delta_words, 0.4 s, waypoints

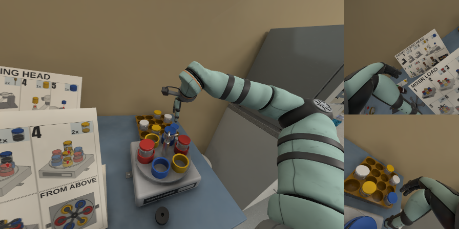R 62 237 428, -1 100 -2, -1 2 100, 64, tips 13 1 105, 18 77 105, 3 77 105. L -390 -38 -16, 0 100 0, 60 0 -80, 81, tips 13 10 103, 18 -89 104, 3 -90 105. Base. Head -38 15. Camera 417, 10 49 87, 98 -19 0

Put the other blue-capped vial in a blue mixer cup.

R right 21 down 88 away 81 tipaway 1 cw 16 tipright 1t500500500i500500500m500500500 L right 0
